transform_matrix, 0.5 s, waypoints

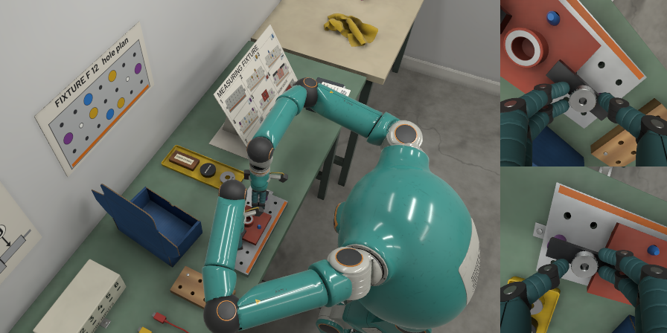R 422 44 78, 0 0 -100, -38 92 0, 33, tips 0 -25 146, 12 25 147, -12 25 147. L 422 206 76, 0 1 -100, -65 76 1, 32, tips 0 25 145, 12 -24 146, -12 -24 147. Base. Camera 81 766 1272, 28 -54 -79, -89 -45 -1
right matrix: -0.924 -0.383 0.000 0.422 -0.383 0.924 -0.001 0.044 0.001 -0.001 -1.000 0.078; gripper: 0.033; thumb: 0.000 -0.025 0.146; index: 0.012 0.025 0.147; middle: -0.012 0.025 0.147
left matrix: -0.763 -0.646 0.000 0.422 -0.646 0.763 0.008 0.206 -0.005 0.006 -1.000 0.076; gripper: 0.032; thumb: 0.000 0.025 0.145; index: 0.012 -0.024 0.146; middle: -0.012 -0.024 0.147
base: 0.000 0.000 0.000

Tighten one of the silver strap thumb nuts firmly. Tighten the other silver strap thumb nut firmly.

right matrix: -0.090 -0.996 -0.001 0.424 -0.996 0.090 -0.001 0.045 0.001 0.001 -1.000 0.078
left matrix: 0.219 -0.976 0.002 0.422 -0.976 -0.219 0.006 0.205 -0.006 -0.003 -1.000 0.076
